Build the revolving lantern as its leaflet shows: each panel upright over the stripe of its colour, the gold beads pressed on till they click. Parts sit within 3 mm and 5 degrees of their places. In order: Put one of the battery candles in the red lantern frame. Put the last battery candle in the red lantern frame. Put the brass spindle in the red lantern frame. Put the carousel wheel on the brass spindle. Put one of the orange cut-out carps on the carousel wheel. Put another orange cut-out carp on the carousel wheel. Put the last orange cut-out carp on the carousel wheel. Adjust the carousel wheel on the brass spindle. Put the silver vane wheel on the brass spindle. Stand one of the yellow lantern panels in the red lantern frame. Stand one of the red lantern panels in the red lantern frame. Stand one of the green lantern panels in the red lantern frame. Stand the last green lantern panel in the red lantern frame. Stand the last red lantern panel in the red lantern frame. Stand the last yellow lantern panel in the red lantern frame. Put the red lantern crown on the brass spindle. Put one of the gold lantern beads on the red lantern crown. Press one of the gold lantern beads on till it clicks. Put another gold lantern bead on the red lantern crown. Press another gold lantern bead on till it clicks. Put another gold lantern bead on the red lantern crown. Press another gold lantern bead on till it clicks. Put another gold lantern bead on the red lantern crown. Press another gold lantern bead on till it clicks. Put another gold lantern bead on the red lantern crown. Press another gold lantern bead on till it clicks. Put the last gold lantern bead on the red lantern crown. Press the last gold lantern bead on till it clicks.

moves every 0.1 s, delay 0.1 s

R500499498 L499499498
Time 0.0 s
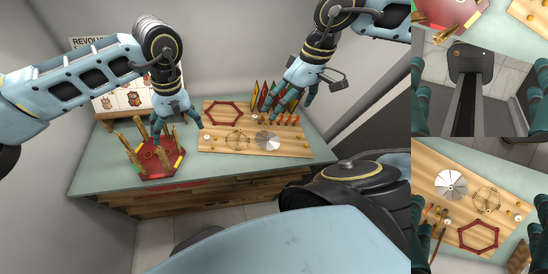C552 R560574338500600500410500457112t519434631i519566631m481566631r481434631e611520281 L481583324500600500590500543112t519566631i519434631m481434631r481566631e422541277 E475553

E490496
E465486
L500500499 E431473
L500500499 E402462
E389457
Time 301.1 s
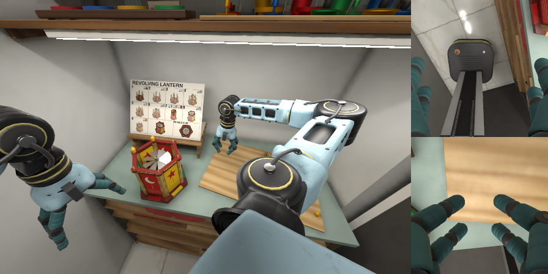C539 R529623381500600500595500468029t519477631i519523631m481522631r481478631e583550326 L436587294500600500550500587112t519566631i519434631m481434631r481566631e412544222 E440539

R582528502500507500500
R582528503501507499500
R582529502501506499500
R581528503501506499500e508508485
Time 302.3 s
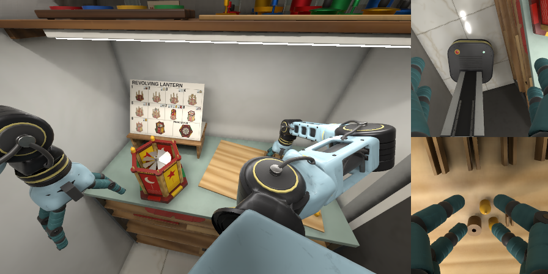C539 R594649384499600500587501451029t519477631i519523631m481522631r481478631e589558317 L435587294500600500550500587112t519566631i519434631m481434631r481566631e412544222 E440539

hold
hold
hold
hold
hold
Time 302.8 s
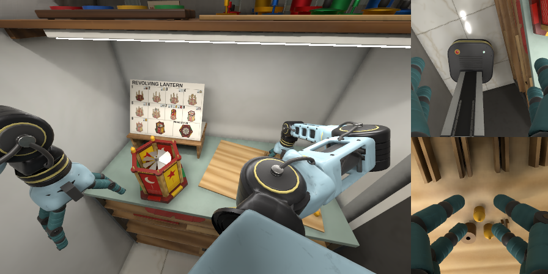C539 R595650384500600500587500451029t519477631i519523631m481522631r481478631e589559317 L435587294500600500550500587112t519566631i519434631m481434631r481566631e412544222 E440539

R499500500
hold
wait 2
R500507498
R501515497
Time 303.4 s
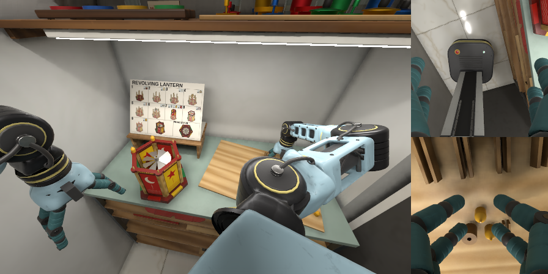C539 R595651385500600500587500451029t519477631i519523631m481522631r481478631e588559317 L435587294500600500550500587112t519566631i519434631m481434631r481566631e412544222 E440539

R501522497
R501524497
R500518498
hold
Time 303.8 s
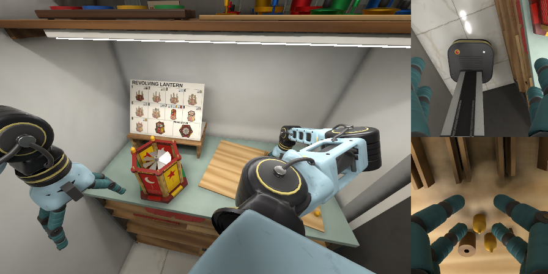C539 R595658384500600500587500451029t519477631i519523631m481522631r481478631e587562319 L435587294500600500550500587112t519566631i519434631m481434631r481566631e412544222 E440539

hold
Rt500504500i500495500m500496500r500506500
hold
Rt500504500i500495500m500496500r500506500
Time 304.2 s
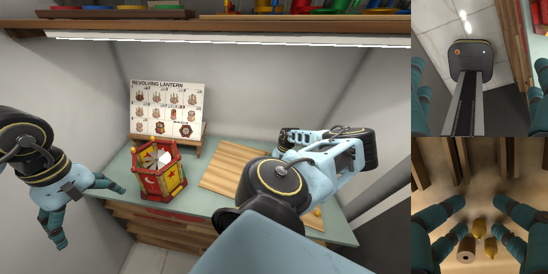C539 R595659384500600500587500451024t519480631i519520631m481520631r481481631e587563319 L435587294500600500550500587112t519566631i519434631m481434631r481566631e412544222 E440539

Rt500504500i500495500m500496500r500504500
Rt500504500m500496500
R500499499t500506498i500490497m500491497r500511496
Rt500512495i500480491m500481492r500521490
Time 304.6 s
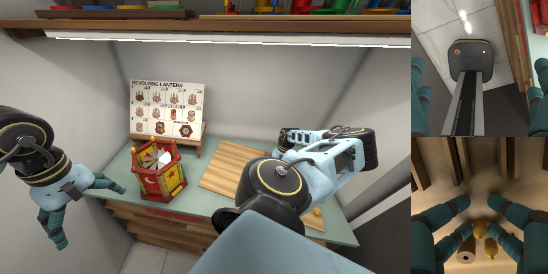C539 R595659384500600500587500451013t519485630i519514631m481516631r481485631e587563319 L435587294500600500550500587112t519566631i519434631m481434631r481566631e412544222 E440539

Rt500515493i500476488m500476488r500526486
R500498499t500509496i500486492m500479490r500522489
R500494499t500494504i500512505m500500501r500498501
R500489499t500493504r500497501e502499496
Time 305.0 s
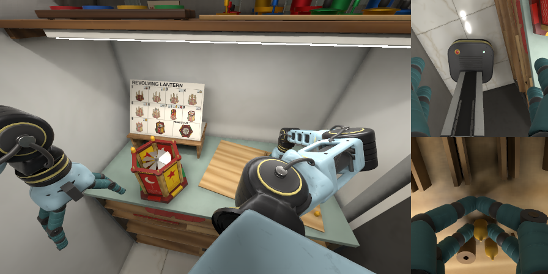C539 R595658384500600500587500451000t519491628i519504626m481515630r481487630e587562319 L435587294500600500550500587112t519566631i519434631m481434631r481566631e412544222 E440539

R500484498m500499501r500497501
R501481498t500498501
R501480498
R500481499m500498500r500501500
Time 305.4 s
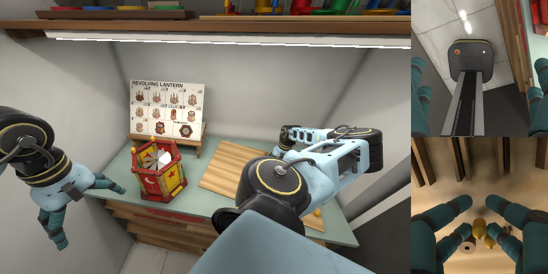C539 R595654384500600501587500451013t519485631i519514631m481516631r481483631e588561317 L435587294500600500550500587112t519566631i519434631m481434631r481566631e412544222 E440539

R500486498
Rm500498500r500502500
R500496499
Rr500503500
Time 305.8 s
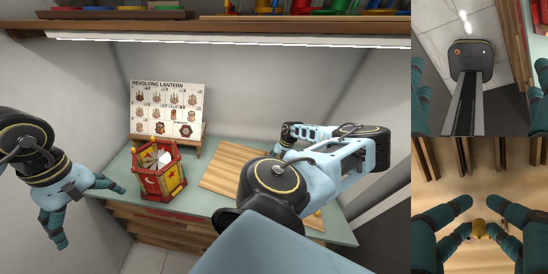C539 R595650384500600500587500451013t519486631i519515631m481515632r481483632e589559316 L435587294500600500550500587112t519566631i519434631m481434631r481566631e412544222 E440539

Rm500498499
Rr500503499
hold
hold
